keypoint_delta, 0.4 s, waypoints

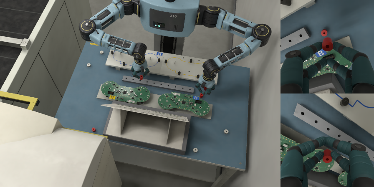R -39 1420 965, -1 100 1, 94 1 33, 0, tips 18 -8 126, 19 3 124, -19 14 130, -19 -14 130. L 328 1420 847, 0 100 0, 79 0 -61, 14, tips 19 16 131, 19 -15 131, -19 -6 128, -19 7 128. Base. Camera 1526, -2 86 50, 100 3 0

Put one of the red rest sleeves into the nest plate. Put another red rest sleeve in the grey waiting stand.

R519501505484499496520499506t500489504i500514506m500499500r500501500 L494500510487499507512499492t500494498i502510496m500501499r500499499 B500500500
